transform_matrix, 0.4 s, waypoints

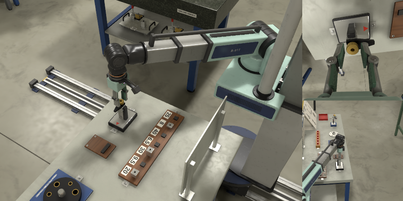R 424 543 134, 0 0 -100, 9 100 0, 32. Base. Camera -134 1178 1057, 36 -56 -74, -84 -54 -1
matrix: -0.996 0.093 0.001 0.424 0.093 0.996 0.001 0.543 -0.001 0.001 -1.000 0.134; gripper: 0.032
base: 0.000 0.000 0.000

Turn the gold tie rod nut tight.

matrix: -0.582 -0.813 -0.002 0.424 -0.813 0.582 0.000 0.543 0.001 0.001 -1.000 0.134
